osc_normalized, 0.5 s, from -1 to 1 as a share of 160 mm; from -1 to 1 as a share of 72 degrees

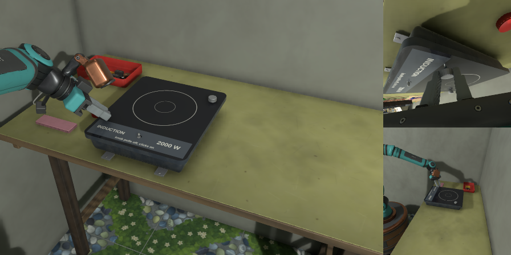R 584 369 87, 63 -23 -74, 34 94 0, 23. Base. Camera 175 -365 639, 57 56 -59, 71 -70 1

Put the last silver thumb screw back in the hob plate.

[0.003, -0.005, -0.033, 0.000, 0.000, 0.000, 1.00, 0.000, 0.000, 0.000]
